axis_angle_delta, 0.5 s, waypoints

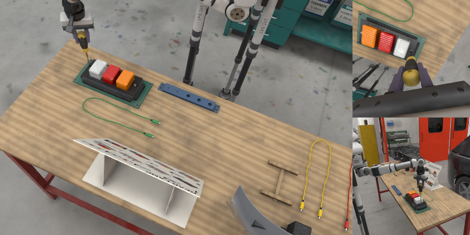R 542 -581 223, -2 0 -100, 38 -92 -1, 31. Base. Camera 1334 -111 1106, -52 -4 -86, -20 98 8

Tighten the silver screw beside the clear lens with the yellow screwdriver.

position: 0.1 0.0 -0.2; rotation: -0.01 0.00 -1.00 61.6; gripper: 2.1
base: 0.0 0.0 0.0
